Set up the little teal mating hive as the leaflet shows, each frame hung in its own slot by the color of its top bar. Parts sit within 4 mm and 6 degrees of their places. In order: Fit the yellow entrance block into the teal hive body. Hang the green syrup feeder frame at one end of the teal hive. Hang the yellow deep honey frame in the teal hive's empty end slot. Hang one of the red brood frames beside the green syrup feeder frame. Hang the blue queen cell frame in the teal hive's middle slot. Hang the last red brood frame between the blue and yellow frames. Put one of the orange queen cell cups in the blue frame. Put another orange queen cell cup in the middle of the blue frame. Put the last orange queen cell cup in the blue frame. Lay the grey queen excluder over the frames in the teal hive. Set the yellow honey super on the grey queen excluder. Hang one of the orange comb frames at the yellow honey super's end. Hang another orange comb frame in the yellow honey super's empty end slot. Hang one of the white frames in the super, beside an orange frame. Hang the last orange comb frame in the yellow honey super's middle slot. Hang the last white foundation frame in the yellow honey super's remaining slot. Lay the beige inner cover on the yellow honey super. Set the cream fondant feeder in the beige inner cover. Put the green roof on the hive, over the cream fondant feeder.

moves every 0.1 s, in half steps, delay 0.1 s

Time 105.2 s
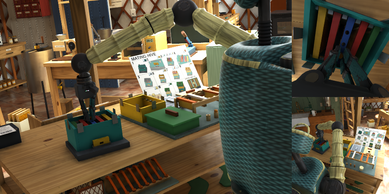C516 R426626649500600500410500456017e539530667

hold
R500496500
R500482500
R504464501
R518448504
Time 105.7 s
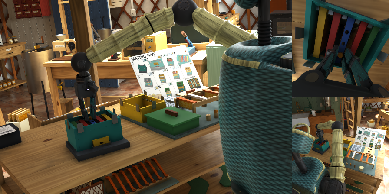C516 R426624649500600500410500456021e539529667

R537444509500498500506e540460515
R564458517e560454532
R590476524500498500500e575450542
R601490527500496500500e583452545
R604498526e581458543
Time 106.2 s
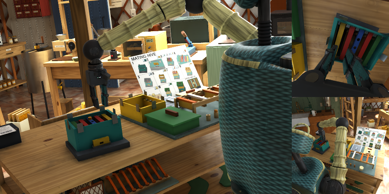C516 R442613653499600501411499454027e553517672

R602502525498498498500e580462539
R602504525498496498500e580468537
R604504526e582472535
R603506528500498498500e582476533
R603508528500498498500e582478533
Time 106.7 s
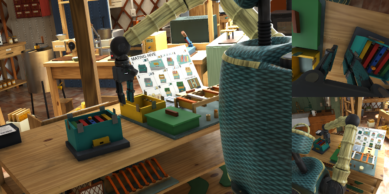C516 R470614660499600500413499452027e576507683

R602510525500496498500e583482531
R602510525e583486529
R602512525498496498500
R602512525
R602512525500498498500e586492521
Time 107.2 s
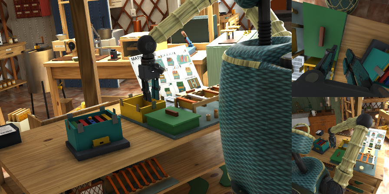C516 R498617668499600500414499449027e599502691

R600512525500496498500e588498524
R601514527e590502520
R601514527500496498500e593504516
R600512525e595506514
R600510523500496498500e597508513
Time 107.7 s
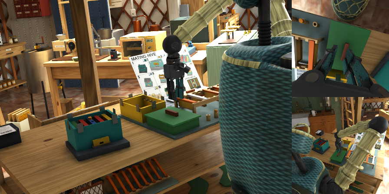C516 R525620675499600500416499446027e625501697

R600512525e599512511
R601512527500498498500e602518509
R599514527500496498500e604522506
R598518525500496498500e602528503
R594522524e596532503
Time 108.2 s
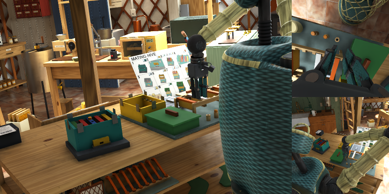C516 R553624683499600500418499443027e653506700

R576532520500498498500e574530504
R555540513e546526506
R531538508e515518508
R512528504e497508508
R502516500e491502505
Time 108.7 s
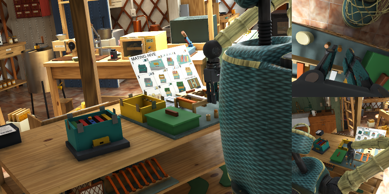C516 R568633687499600500418499442027e671514702

Re494500501
hold
R500498500
hold
R500500500
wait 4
R498518498
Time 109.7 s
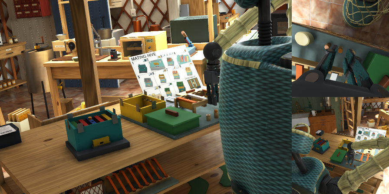C516 R569634687500600500418500442027e670514702

R498534498
R498536500e478510515
R500530500502498500500e482510514
R502524498e485508510
R500518498500500500500e489506507
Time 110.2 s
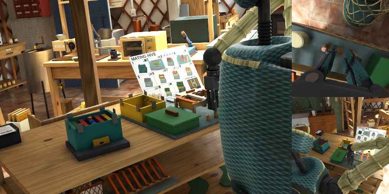C516 R568642687500600501419500442027e666515705

R498510500
R500504500
hold
R500498498500500500480
hold
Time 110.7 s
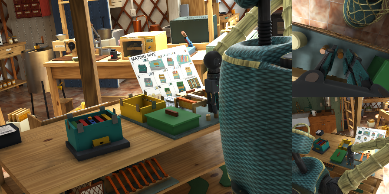C516 R569644687500600500419500442027e664516706

R498500500
hold
hold
hold
R500476500
R498450500e529486480
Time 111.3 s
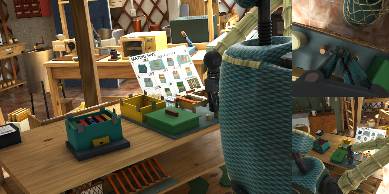C516 R568644687500600500419500442011e664516706

R494422497e536480472
R485408494e528474469
R459412487e491464473
R434426479500502498500e450458479
R413450472500504498500e415458489
